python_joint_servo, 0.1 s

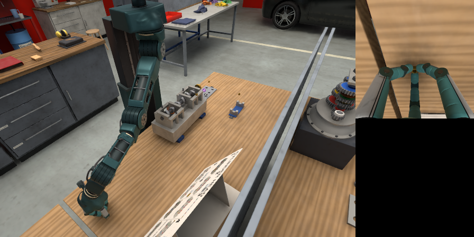R joints 58 51 40 -34 -69 -119, 343 -531 15, 0 0 -100, 39 92 0, 10, tips 0 -14 152, 11 6 152, -11 7 152. Torso joints 650. Base. Camera 841 -511 799, -59 49 -65, 68 73 -6
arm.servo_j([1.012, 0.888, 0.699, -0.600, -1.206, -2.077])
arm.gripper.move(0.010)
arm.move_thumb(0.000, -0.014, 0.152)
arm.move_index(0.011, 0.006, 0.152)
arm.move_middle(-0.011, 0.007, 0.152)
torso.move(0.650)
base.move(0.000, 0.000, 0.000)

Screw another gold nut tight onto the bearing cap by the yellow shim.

arm.servo_j([1.012, 0.882, 0.735, -0.593, -1.227, -2.099])
arm.gripper.move(0.000)
arm.move_thumb(0.000, -0.006, 0.148)
arm.move_index(0.000, 0.000, 0.146)
arm.move_middle(-0.001, 0.001, 0.146)
